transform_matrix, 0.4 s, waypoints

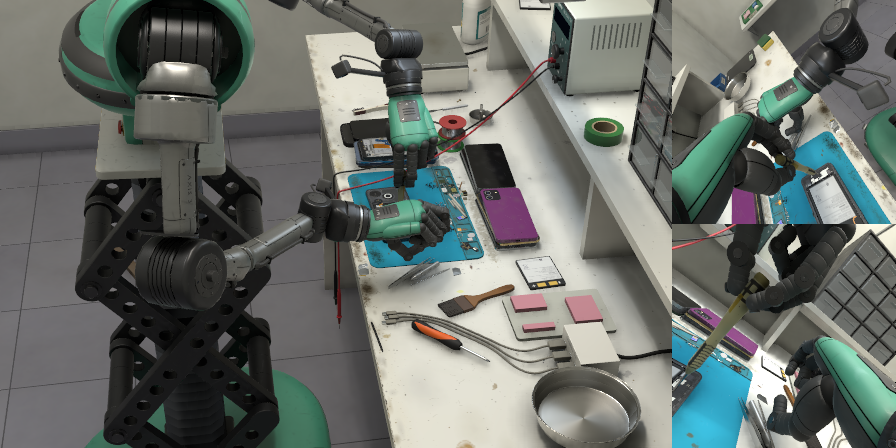R 398 -94 815, 62 1 -79, 79 2 62, 16, tips 17 25 106, 17 68 107, 6 44 74, -10 41 66, -21 39 60. L 359 4 890, 1 1 -100, -4 100 1, 5, tips 14 -38 124, 23 -57 125, 6 -58 125, -10 -43 56, -22 -42 51. Base. Camera 75 -1509 1888, 9 81 -58, 99 -12 -1
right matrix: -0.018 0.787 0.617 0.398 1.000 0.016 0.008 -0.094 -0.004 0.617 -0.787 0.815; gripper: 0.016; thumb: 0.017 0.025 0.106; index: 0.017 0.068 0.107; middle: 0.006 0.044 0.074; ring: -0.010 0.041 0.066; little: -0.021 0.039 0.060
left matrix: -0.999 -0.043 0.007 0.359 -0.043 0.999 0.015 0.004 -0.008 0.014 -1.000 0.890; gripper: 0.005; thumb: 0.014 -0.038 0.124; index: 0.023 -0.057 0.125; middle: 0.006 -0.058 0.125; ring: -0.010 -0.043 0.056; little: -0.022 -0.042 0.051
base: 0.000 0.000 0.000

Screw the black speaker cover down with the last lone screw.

right thumb: 0.017 0.025 0.107; index: 0.017 0.068 0.108
left matrix: -0.978 0.211 0.004 0.358 0.211 0.977 0.012 0.004 -0.001 0.012 -1.000 0.888; gripper: 0.000; thumb: 0.016 -0.048 0.121; index: 0.022 -0.051 0.123; middle: 0.006 -0.054 0.123; little: -0.022 -0.042 0.052
